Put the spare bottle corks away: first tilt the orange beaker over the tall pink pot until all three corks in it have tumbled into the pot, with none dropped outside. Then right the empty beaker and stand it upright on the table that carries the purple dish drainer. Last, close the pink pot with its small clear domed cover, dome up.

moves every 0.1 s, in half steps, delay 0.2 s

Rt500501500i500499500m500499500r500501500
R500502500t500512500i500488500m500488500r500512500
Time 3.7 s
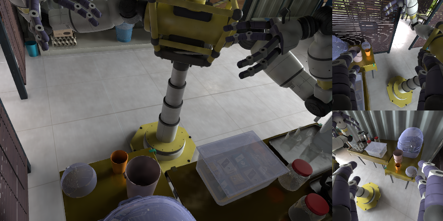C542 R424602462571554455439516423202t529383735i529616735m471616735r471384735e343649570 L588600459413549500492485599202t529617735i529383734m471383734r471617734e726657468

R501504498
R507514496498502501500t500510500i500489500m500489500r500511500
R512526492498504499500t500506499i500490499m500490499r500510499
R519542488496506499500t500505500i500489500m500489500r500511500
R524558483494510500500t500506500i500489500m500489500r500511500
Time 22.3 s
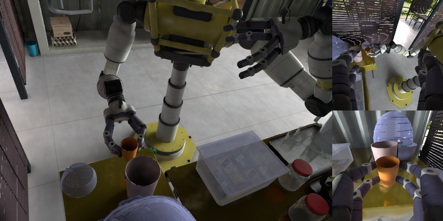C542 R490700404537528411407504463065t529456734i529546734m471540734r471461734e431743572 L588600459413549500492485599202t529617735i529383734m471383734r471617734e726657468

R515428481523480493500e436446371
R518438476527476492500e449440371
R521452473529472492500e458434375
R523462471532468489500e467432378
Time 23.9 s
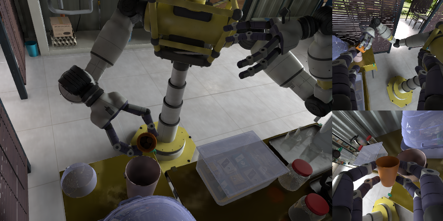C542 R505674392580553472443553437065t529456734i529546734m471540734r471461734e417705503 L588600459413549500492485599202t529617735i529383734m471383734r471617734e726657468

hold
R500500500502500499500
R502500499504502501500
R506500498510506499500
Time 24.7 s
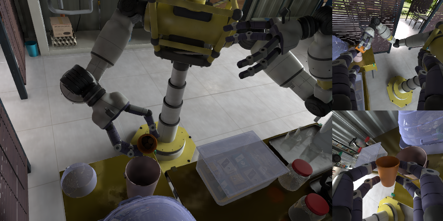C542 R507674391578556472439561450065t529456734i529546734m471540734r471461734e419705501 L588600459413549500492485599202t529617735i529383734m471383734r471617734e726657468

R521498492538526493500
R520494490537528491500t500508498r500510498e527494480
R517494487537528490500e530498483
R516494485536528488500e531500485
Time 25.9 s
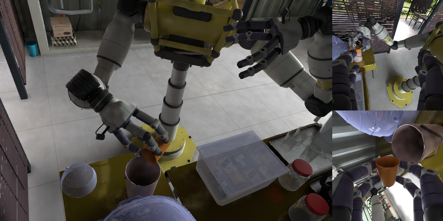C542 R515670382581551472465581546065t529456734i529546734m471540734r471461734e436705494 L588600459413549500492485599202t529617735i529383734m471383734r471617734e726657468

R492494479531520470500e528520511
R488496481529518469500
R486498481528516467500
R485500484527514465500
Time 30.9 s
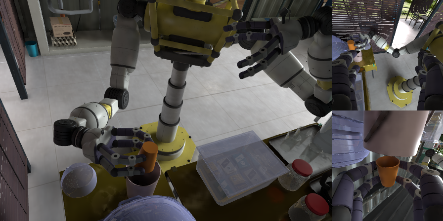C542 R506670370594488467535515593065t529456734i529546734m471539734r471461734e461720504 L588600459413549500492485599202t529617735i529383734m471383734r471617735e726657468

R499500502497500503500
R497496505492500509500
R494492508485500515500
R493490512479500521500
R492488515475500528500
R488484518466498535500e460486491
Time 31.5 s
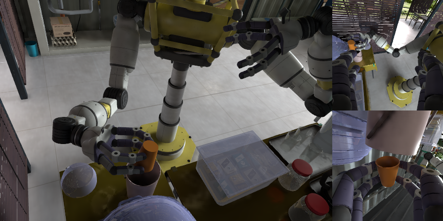C542 R505669372594492468533524591065t529456734i529546734m471539734r471461734e457719504 L588600459413549500492485599202t529617735i529383734m471383734r471617735e726657468

R488484522462498540500e457484489
R488486524460498543500
R487486527456498544500
R487488527458496543500
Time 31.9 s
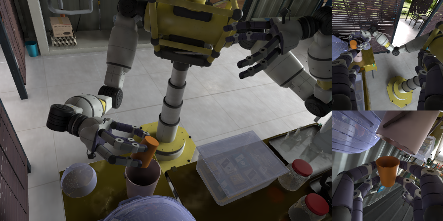C542 R503667376594510467522554581065t529456734i529546734m471539734r471461734e448717503 L588600459413549500492485599202t529617735i529383734m471383734r471617735e726657468

R489492526458496543500e455492504
R489492526458498543500e460496507
R489496528458496541500e458500514
R489496526458496541500e455500517
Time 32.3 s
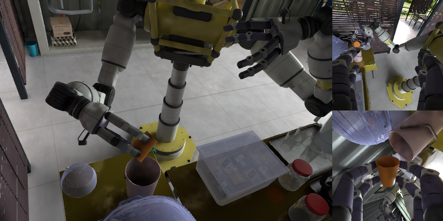C542 R501666381588530462498581559065t529456734i529546734m471539734r471461734e438715504 L588600459413549501492485599202t529617735i529383734m471383734r471617735e726657468

R489498526458496541500e456502519
R492496529458498541500e457504523
R489498528460498541500e456504527
R489498528460496541500e456504529
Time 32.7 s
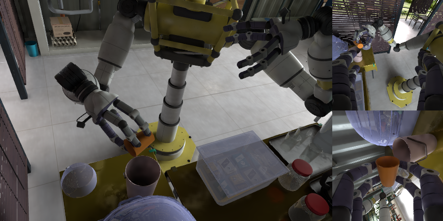C542 R498666386576543451469590531065t529456734i529546734m471539734r471461734e428716509 L588600459413549501492485599202t529617735i529383734m471383734r471617735e726657468

R492500529458496541500e457506533
R491502527458496541500e457510539
R489504528458498541500e457512546
R489514528459498539500e460518555
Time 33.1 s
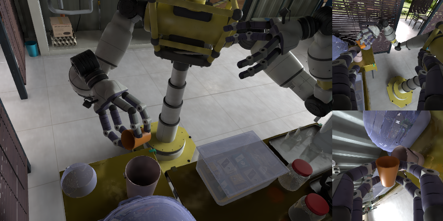C542 R495666392561548437441580503065t529456734i529546734m471539734r471461734e419717516 L588600459413549501492485599202t529617735i529383734m471383734r471617735e726657468

R493528527460498536500e463524569
R492548523464498533500e466532585
R490566524466498533500e471538602
R491586521467498530500
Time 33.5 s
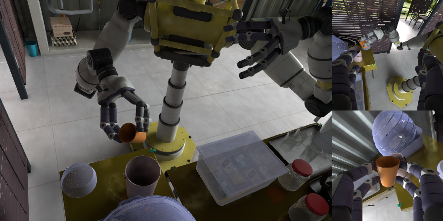C542 R493670397547544424419556482065t529456734i529546734m471539734r471461734e411722530 L588600459413549500492485599202t529617735i529383734m471383734r471617735e726657468

R493602521467498530500
R491612519468498528500
R491616519472498525500
R494608516477500521500
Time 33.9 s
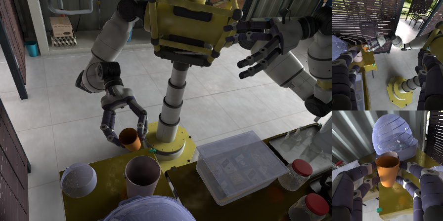C542 R491688401538535414409528471065t529456734i529546734m471539734r471461734e406730555 L588600459413549500492485599202t529617735i529383734m471383734r471617735e726657468

R496598514480500518500e549542605
R495584512485500515500e584552597
R495576510489502512500e588544583
R495556504491502507500e562526555
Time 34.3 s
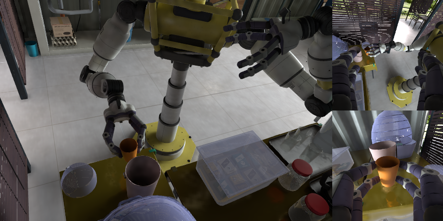C542 R490709404535526410406507466065t529456734i529546734m471539734r471461734e414737578 L588600459413549500492485599202t529617735i529383734m471383734r471617735e726657468

R498544501497502503500e539516535
R498528501501502502500
R500518500e530512512
R500510500
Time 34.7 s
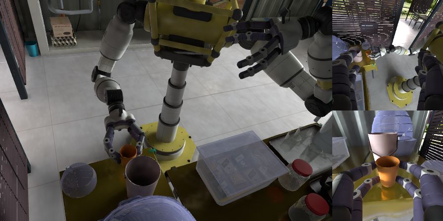C542 R489720405533522408406501466065t529456734i529546734m471539734r471461734e422741586 L588600459413549500492485599202t529617735i529383734m471383734r471617735e726657468

Re531512508
R498502501e524508505
Re514504504
Re504502501 L500500500
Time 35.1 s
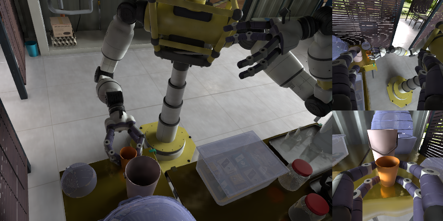C542 R489721405533523408406500466065t529456734i529546734m471539734r471461734e427743588 L588600459413549500492485599202t529617735i529383734m471383734r471617735e726657468

Re502502501
Re502502499
Re502500499
R500500500500500500500t500506498i500491498m500490497r500510497
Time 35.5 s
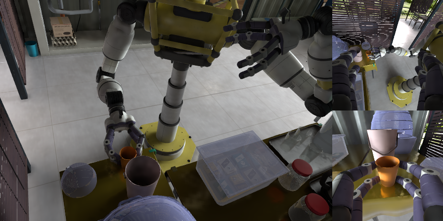C542 R489721405533523408406500467065t529456734i529546734m471539734r471461734e428743588 L588600459413549500492485599202t529617735i529383734m471383734r471617735e726657468

Rt500502499i500496499m500496499r500504499e509502502
R500500500501500502500t500499500i500501500m500501500r500499500e520506503
Rt500497500i500503500m500503500r500497500e526508503
Rt500495500i500505500m500505500r500495500e526508505
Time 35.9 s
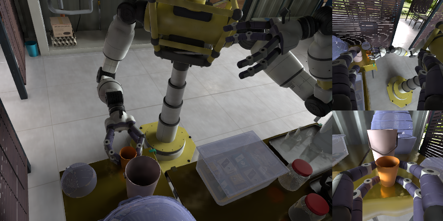C542 R489721405533523408406500466066t529455734i529547734m471540734r471460734e430743588 L588600459413549500492485599202t529617735i529383734m471383734r471617735e726657468

R500496500t500486500i500514500m500518500r500481500e526508505
R499490502t500476500i500525500m500528500r500471500e528508504
R497480505t500468500i500533500m500536500r500464500e537510504
R496470507t500469500i500537500m500538500r500463500e529508500
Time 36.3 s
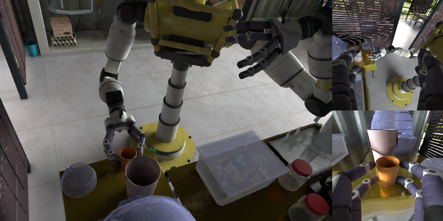C542 R489720405533523408406500466094t529441734i529560734m471556735r471444735e435745589 L588600459413549500492485599202t529617735i529383734m471383734r471617735e726657468

R495456510t500472500m500529500r500472500e511502488
R490444507502500501500t500484500i500513499
R482430503507500504500t500491500
R479424498510498505500t500498500i500501500
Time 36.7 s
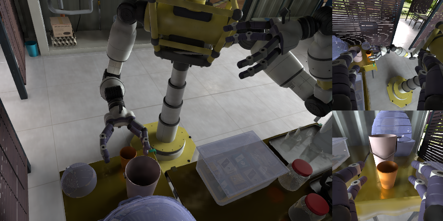C542 R487712407533523408406499466166t529404735i529596735m471595735r471406735e438746587 L588600459413549500492485599202t529617735i529383734m471383734r471617735e726657468

R471424487514496506500t500501500
R464426477517494510500e415460379
R458438468522494512500e403444365
R450448462527492513500e412434361
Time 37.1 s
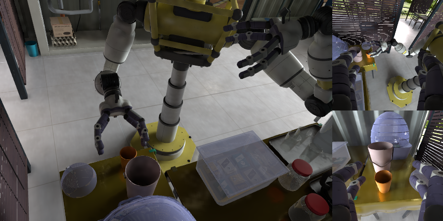C542 R481697405533533412407498464168t529403735i529597734m471596735r471404735e427741568 L588600459413549500492485599202t529617735i529383734m471383734r471617735e726657468

R444460458529492515500e423426362
R441468453532492516500e428418365
R440480451534492515500e438412372
R435488448534490517500e449406379
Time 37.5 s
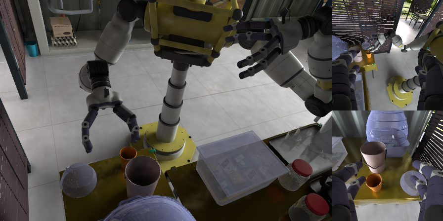C542 R470689397533553422409497459168t529404735i529597734m471596735r471404735e410727541 L588600459413549500492485599202t529617735i529383734m471383734r471617735e726657468

R433496446535492519500e458406391
R438506449534492517500e470410402
R441516453532494516500e481420418
R443528454530494516500e479424433
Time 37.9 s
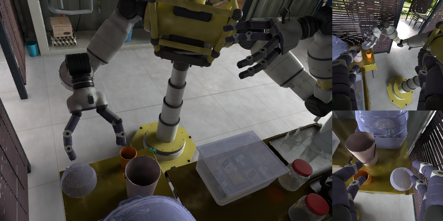C542 R456689388531574441413498451168t529404735i529597734m471596735r471404735e401708518 L588600459413549500492485599202t529617735i529383734m471383734r471617735e726657467

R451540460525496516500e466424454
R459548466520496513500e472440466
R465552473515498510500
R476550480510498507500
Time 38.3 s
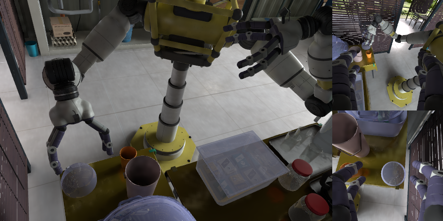C542 R445697380526587459415500447168t529404735i529597734m471596735r471404735e395692507 L588600459413549500492485599202t529617735i529383734m471383734r471617735e726657468

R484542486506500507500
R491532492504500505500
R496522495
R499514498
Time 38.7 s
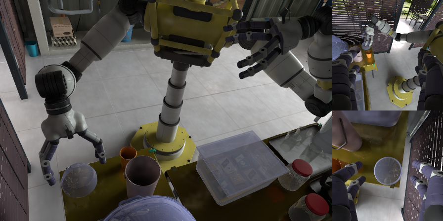C542 R441706377523591466416501445168t529404735i529597734m471596735r471404735e395689504 L588600459413549500492485599202t529617735i529383734m471383734r471617735e726657467

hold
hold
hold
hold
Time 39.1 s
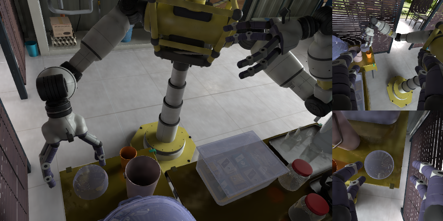C542 R441708377522591466416500445168t529404735i529597734m471596735r471404735e395690505 L588600459413549500492485599202t529617735i529383734m471383734r471617735e726657468

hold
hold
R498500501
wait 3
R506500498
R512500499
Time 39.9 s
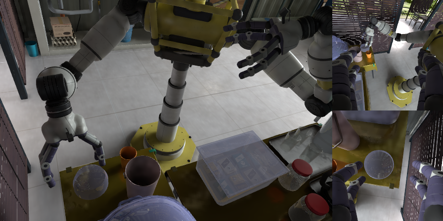C542 R440708377522591465416500445168t529404735i529597734m471596735r471404735e395690505 L588600459413549500492485599202t529617735i529383734m471383734r471617735e726657468

R526500497e519506488
R541500497
R548502494
R545500496
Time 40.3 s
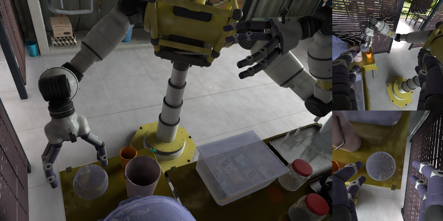C542 R446708376523591466416500445168t529404735i529597734m471596735r471404735e398691503 L588600459413549500492485599202t529617735i529383734m471383734r471617735e726657468

R532500497
R518500499
R508500498
hold
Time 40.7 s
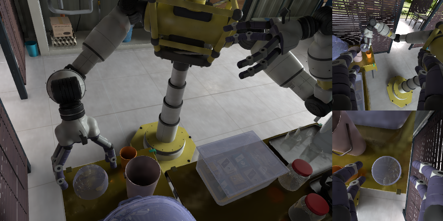C542 R453708375522591465416499446168t529404735i529597734m471596735r471404735e401691501 L588600459413549500492485599202t529617735i529383734m471383734r471617735e726657468

hold
hold
R500504500t500505500i500495500m500496500r500504500
R500512500
R500526500i500495500m500496500e506514507
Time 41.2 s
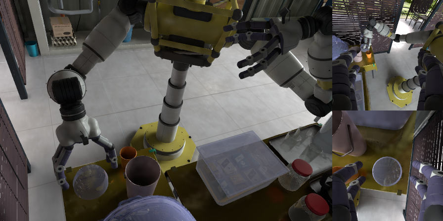C542 R453708375522591465416500445167t529404735i529597734m471596735r471404735e401691501 L588600459413549500492485599202t529617735i529383734m471383734r471617735e726657468

R498538501t500502500i500495500m500496500r500504500e508520512
R501548502t500502500i500494500m500496500r500504500
R500548500t500497500i500494500m500496500r500504500
R500544500i500494500m500496500r500504500
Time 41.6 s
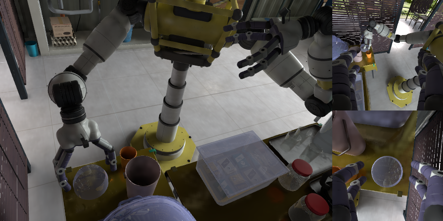C542 R453715375522591466416500445156t529409735i529590734m471591735r471409735e402695503 L588600459413549500492485599202t529617735i529383734m471383734r471617735e726657468

R500538500i500494500m500496500r500504500
R500524500i500494500m500496500r500504500
R501514502i500494500m500495500r500504500
Ri500494500m500495500r500505500
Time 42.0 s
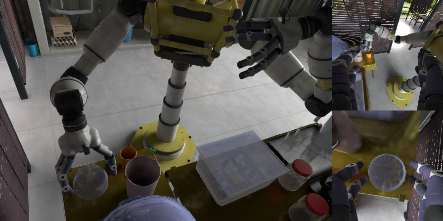C542 R453723375522591466416500445152t529406735i529583734m471587735r471414735e402697506 L588600459413549500492485599202t529617735i529383734m471383734r471617735e726657468

R500502500i500494500m500495500r500505500
Ri500494500m500495500r500505500
Ri500494500m500495500r500505500
Ri500494500m500495500r500505500
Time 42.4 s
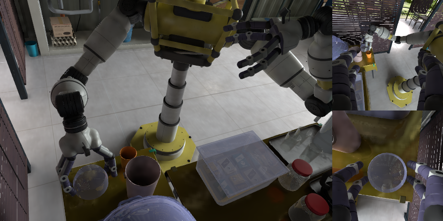C542 R453724375522591465416500445145t529406735i529576734m471581735r471419735e402698506 L588600459413549500492485599202t529617735i529383734m471383734r471617735e726657468

Ri500499500m500495500r500500499
Rm500495500r500499500
Rt500507500i500499500m500499500r500501500
Rt500513500i500494500m500496500r500507500
Rt500515500i500489500m500491500r500512500
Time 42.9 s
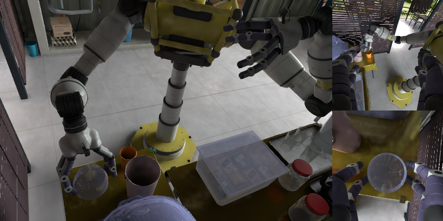C542 R453725375522591465416500445142t529405735i529573734m471575735r471419734e402698506 L588600459413549500492485599202t529617735i529383734m471383734r471617735e726657468

Rt500513501i500486500m500487500r500515501
Rr500515501
hold
Rt500502500r500516500
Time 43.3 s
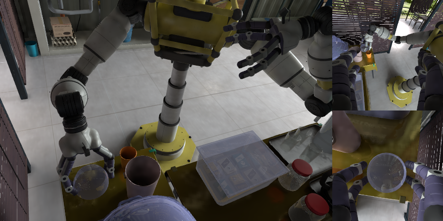C542 R453724375522591465416500445122t529422735i529569735m471572735r471420734e402698506 L588600459413549500492485599202t529617735i529383734m471383734r471617735e726657468

R500498500
R500496500
R500486500e506498492
R500476500
R504460501
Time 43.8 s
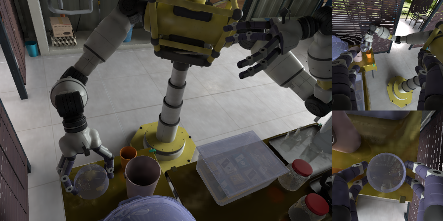C542 R453724375522591465416500445121t529422735i529569735m471572735r471420735e402697506 L588600459413549500492485599202t529617735i529383734m471383734r471617735e726657468

R506444500502502501500
R512426499e509470466
R516412498500502500500
R522400496500502500500e488438460
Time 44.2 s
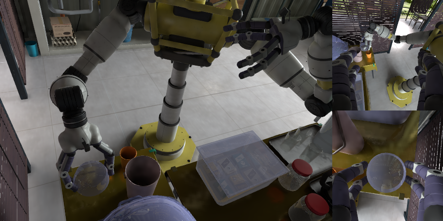C542 R454714375522591465416500446121t529422735i529569735m471572735r471420735e402693501 L588600459413549500492485599202t529617735i529383734m471383734r471617735e726657468

R526392497e473414458
R532394497502502499500e475408457
R539398497502504499500e478404459
R550414494501504498500e497420459
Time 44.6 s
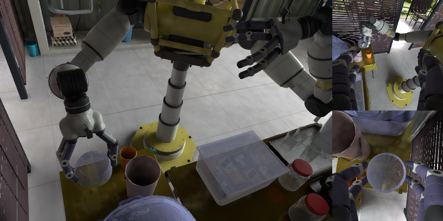C542 R459693375521591465415499448121t529422735i529569735m471572735r471419735e399678493 L588600459413549501492485599202t529617735i529383734m471383734r471617735e726657468

R562428493501504498500e504426462
R579450492501506498500e522444460
R591462493499508498500e542466459
R602482492499508498500e560490462
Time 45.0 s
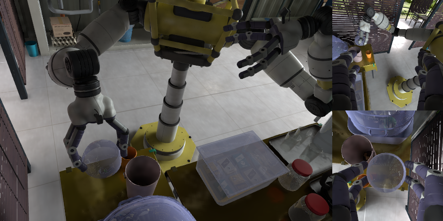C542 R470676373519592464413499452121t529422735i529569735m471572735r471420735e400662484 L588600459413549501492485599202t529617735i529383734m471383734r471617735e726657467

R605498491498510499500e567500464
R599508490498510499500e564504469
R586514494498508501500e557506475
R565516496500506500500
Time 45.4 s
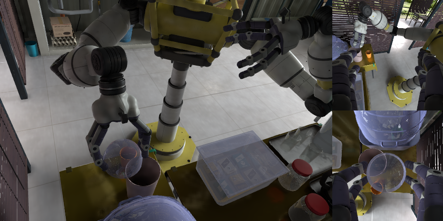C542 R491673371517591463409500458121t529422735i529569735m471572735r471419735e414660476 L588600459413549501492485599202t529617735i529383734m471383734r471617735e726657467

R553518495499504498500
R534516496
R518514499498500499500
R506508498
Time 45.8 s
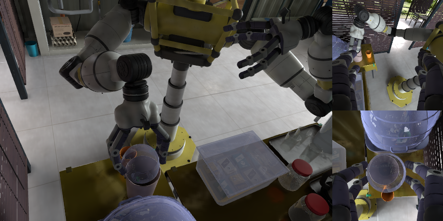C542 R505677370514592463407499463121t529422735i529569735m471572735r471419735e422661472 L588600459413549501492485599202t529617735i529383734m471383734r471617735e726657468

R502504499
R500500500499500498500
hold
hold
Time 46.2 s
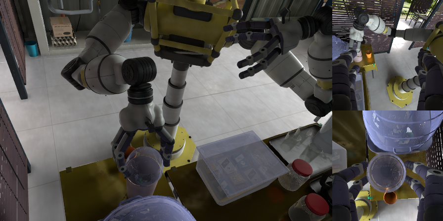C542 R506678369514591462407499463121t529422735i529569735m471572735r471419735e422662473 L588600459413549500492485599202t529617735i529383734m471383734r471617735e726657468

R500500500
hold
R498502501
R498506501
R498508499
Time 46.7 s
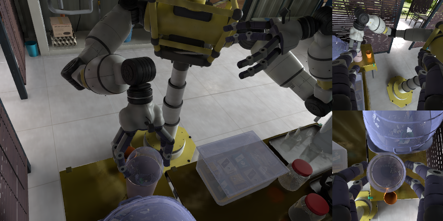C542 R506678369515591462407499463121t529422735i529569735m471572735r471419735e422662473 L588600459413549500492485599202t529617735i529383734m471383734r471617735e726657468

R498508499
R498508501
R498508501
R498508501
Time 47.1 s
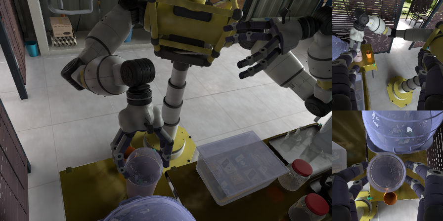C542 R506680369515591462407499463121t529422735i529569735m471572735r471419735e421663473 L588600459413549500492485599202t529617735i529383734m471383734r471617735e726657468

R500506500
R500508500
R500500500
hold
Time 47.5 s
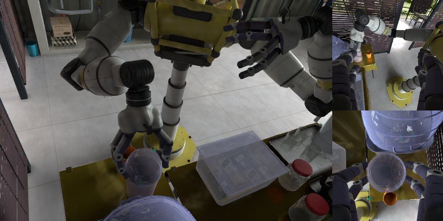C542 R506681369515591461407500463121t530422735i529569735m471572735r471420734e421664474 L588600459413549500492485599202t529617735i529383734m471383734r471617735e726657468

hold
hold
hold
hold
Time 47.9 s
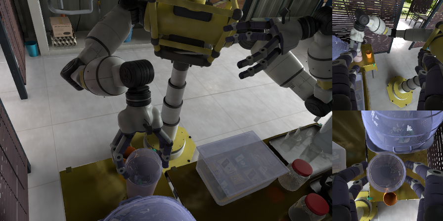C542 R506681369515591462407500463121t530422735i529569735m471572735r471420734e421663474 L588600459413549500492485599202t529617735i529383734m471383734r471617735e726657468

Rt500501500i500494500m500494500r500510500
R500500500500498500500t500501500i500499500m500499500r500502500
Rt500498500i500502500m500502500r500498500
R500498500t500496500i500504500m500504500r500496500
R500490500t500492500i500511500m500511500r500492500
R500480500t500481500i500527500m500523500r500480500
